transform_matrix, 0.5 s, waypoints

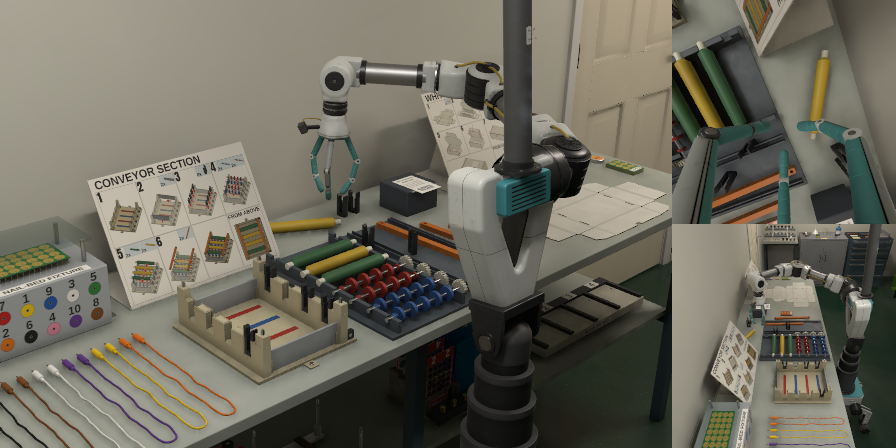R 653 -98 139, 3 3 -100, 61 -79 -1, 47, tips 0 -30 200, 26 15 200, -26 15 199. Base. Camera -1076 1432 1033, 69 -61 -39, -67 -75 1
matrix: 0.792 0.610 0.026 0.653 0.610 -0.792 0.034 -0.098 0.041 -0.011 -0.999 0.139; gripper: 0.047; thumb: 0.000 -0.030 0.200; index: 0.026 0.015 0.200; middle: -0.026 0.015 0.199
base: 0.000 0.000 0.000

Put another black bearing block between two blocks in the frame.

matrix: 0.407 0.913 0.005 0.736 0.913 -0.407 0.009 -0.240 0.010 0.001 -1.000 0.140; index: 0.025 0.014 0.200
base: 0.000 0.001 0.000
